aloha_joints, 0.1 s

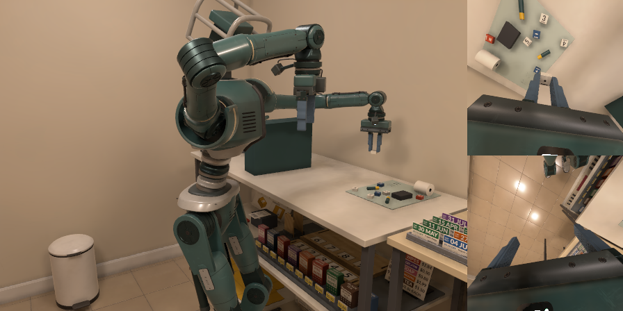R joints 147 55 -116 115 -53 98 -124, 343 -237 396, 0 0 -100, 0 100 0, 110. L joints 77 62 -71 75 82 -95 86, 508 456 180, 1 0 -100, -96 27 -1, 21. Torso joints 467. Base. Camera 519 -1235 562, -34 91 -24, 94 35 -2
[1.344, 1.086, -1.242, 1.308, 1.430, -1.657, 1.493, 0.19, 2.564, 0.956, -2.016, 2.008, -0.920, 1.713, -2.170, 1.00, 0.467, 0.000, 0.000, 0.000]

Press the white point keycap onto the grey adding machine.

[1.412, 1.222, -1.234, 1.449, 1.490, -1.747, 1.732, 0.11, 2.567, 0.952, -2.013, 2.000, -0.914, 1.719, -2.172, 1.00, 0.465, 0.000, 0.000, 0.000]
